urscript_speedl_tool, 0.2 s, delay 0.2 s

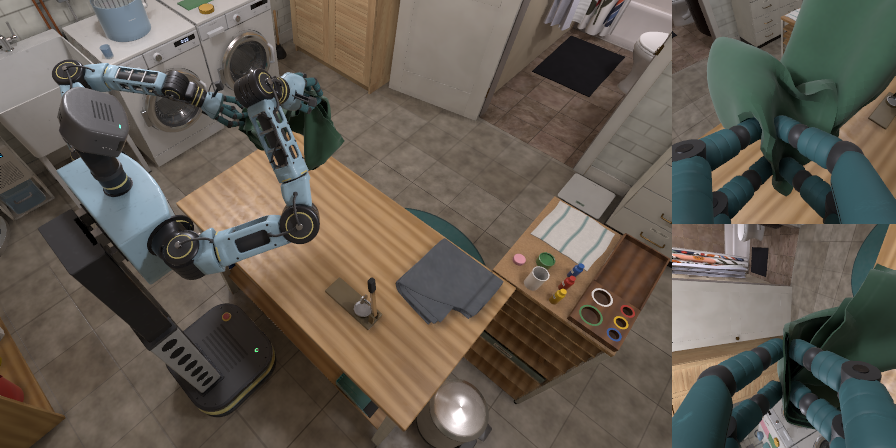R -59 654 865, 50 55 67, -26 83 -49, 0, tips 19 -5 132, 19 10 132, -19 8 132, -19 -7 131. L -303 882 1034, 82 57 1, 1 0 -100, 1, tips 20 -2 129, 19 -19 129, -19 -14 132, -19 3 131. Base. Camera 1334, 0 82 57, 100 -1 0

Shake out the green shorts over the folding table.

speedl(in_tool([0.000, 0.000, 0.000, 0.00, 0.00, 0.00]), a=5) # right
rq_move(254) # right
set_thumb([0.000, 0.000, 0.000]) # right
set_index([0.000, 0.000, 0.000]) # right
set_middle([0.000, 0.000, 0.000]) # right
set_ring([0.000, 0.000, 0.000]) # right
speedl(in_tool([0.000, 0.000, 0.000, 0.00, 0.00, 0.00]), a=5) # left
rq_move(134) # left
set_thumb([-0.001, 0.164, 0.010]) # left
set_index([0.000, -0.152, 0.025]) # left
set_middle([0.000, -0.192, 0.028]) # left
set_ring([0.000, 0.210, 0.029]) # left
set_base([0.000, 0.000, 0.00])
